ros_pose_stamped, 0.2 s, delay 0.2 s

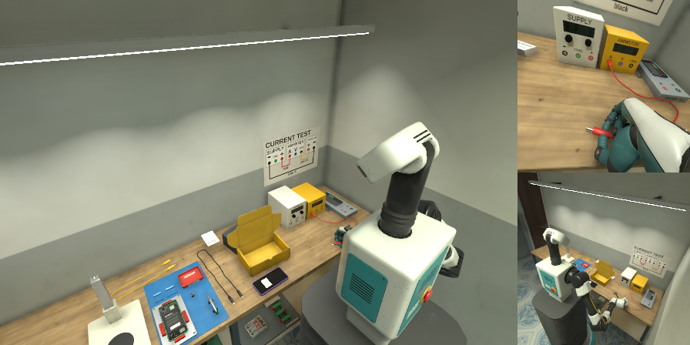R 368 -404 -4, 17 34 -93, 90 -44 0, 0, tips 18 35 106, 19 55 107, 6 44 68, -10 40 61, -21 40 55. Base. Camera -181 488 999, 70 -52 -50, -61 -79 -4
pose: {position: {x: 0.3680, y: -0.4036, z: -0.0042}, orientation: {x: -0.833, y: -0.519, z: -0.163, w: 0.102}}
gripper: {position: 0.0000}
thumb: {thumb_x: 0.0178, thumb_y: 0.0347, thumb_z: 0.1059}
index: {index_x: 0.0187, index_y: 0.0555, index_z: 0.1070}
middle: {middle_x: 0.0063, middle_y: 0.0439, middle_z: 0.0684}
ring: {ring_x: -0.0098, ring_y: 0.0401, ring_z: 0.0606}
little: {little_x: -0.0209, little_y: 0.0402, little_z: 0.0551}
base: {forward: 0.0000, left: 0.0000, turn_left: 0.000}

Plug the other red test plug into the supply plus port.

pose: {position: {x: 0.3688, y: -0.4028, z: 0.0066}, orientation: {x: -0.835, y: -0.516, z: -0.164, w: 0.102}}
thumb: {thumb_x: 0.0188, thumb_y: 0.0428, thumb_z: 0.1020}
index: {index_x: 0.0199, index_y: 0.0485, index_z: 0.1035}
middle: {middle_x: 0.0064, middle_y: 0.0439, middle_z: 0.0645}
ring: {ring_x: -0.0098, ring_y: 0.0410, ring_z: 0.0568}
little: {little_x: -0.0211, little_y: 0.0409, little_z: 0.0524}
base: {forward: 0.0002, left: 0.0000, turn_left: 0.000}
